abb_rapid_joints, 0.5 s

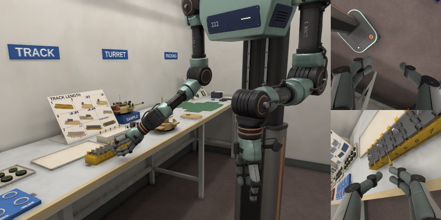R joints -14 4 76 -55 -33 -133, 429 -380 53, 61 -48 -64, -76 -11 -64, 14, tips 0 -16 145, 12 15 147, -12 15 147. L joints -13 -1 101 -1 -91 -131, 334 235 102, -4 0 -100, 65 76 -2, 62, tips 0 40 146, 12 -39 147, -12 -39 147. Torso joints 945. Base. Camera 861 568 441, -59 -78 -20, -80 61 -3
T_ROB_R: MoveAbsJ [-14.1,4.2,76.1,-54.8,-32.6,-133.0], vmax, fine, tool0;
T_ROB_R: g_MoveTo 13.7;
T_ROB_R: Set_thumb [0.0,-16.0,145.3];
T_ROB_R: Set_index [11.5,14.8,146.8];
T_ROB_R: Set_middle [-11.5,14.8,146.6];
T_ROB_L: MoveAbsJ [-12.9,-0.7,101.4,-1.0,-90.7,-130.6], vmax, fine, tool0;
T_ROB_L: g_MoveTo 61.5;
T_ROB_L: Set_thumb [0.0,39.9,145.8];
T_ROB_L: Set_index [11.5,-38.9,146.9];
T_ROB_L: Set_middle [-11.5,-38.6,146.9];
Set_torso [945.0];
Set_base [0.0,0.0,0.0];

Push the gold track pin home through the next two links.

T_ROB_R: MoveAbsJ [-12.9,6.6,74.7,-52.0,-31.9,-133.6], vmax, fine, tool0;
T_ROB_R: g_MoveTo 13.9;
T_ROB_R: Set_thumb [0.0,-15.6,145.3];
T_ROB_R: Set_index [11.5,14.6,147.0];
T_ROB_R: Set_middle [-11.5,14.2,146.6];
T_ROB_L: MoveAbsJ [-12.9,-1.0,101.4,-1.4,-90.8,-130.7], vmax, fine, tool0;
T_ROB_L: g_MoveTo 61.3;
T_ROB_L: Set_index [11.5,-38.1,146.8];
T_ROB_L: Set_middle [-11.5,-38.5,147.0];
Set_base [-0.1,0.3,0.0];
